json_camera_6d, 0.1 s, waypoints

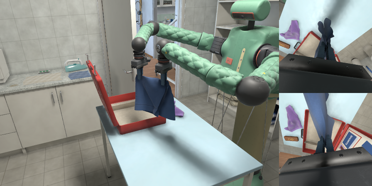R 5 -101 1291, 4 91 41, -63 35 -70, 7. L 143 -60 1184, 5 91 41, -63 34 -70, 7. Base. Camera 808, -4 -91 -41
{"right": {"position": [0.005, -0.101, 1.291], "rotation": [0.779, 0.230, -0.583, -0.625, 0.348, -0.699], "gripper": 0.007}, "left": {"position": [0.143, -0.060, 1.184], "rotation": [0.777, 0.222, -0.590, -0.628, 0.343, -0.698], "gripper": 0.007}, "base": [0.000, 0.000, 0.000]}

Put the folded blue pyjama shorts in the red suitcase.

{"right": {"position": [-0.055, -0.132, 1.369], "rotation": [0.603, 0.311, -0.734, -0.796, 0.282, -0.535], "gripper": 0.004}, "left": {"position": [0.059, -0.077, 1.232], "rotation": [0.599, 0.297, -0.744, -0.800, 0.275, -0.534], "gripper": 0.005}, "base": [0.000, 0.000, 0.000]}
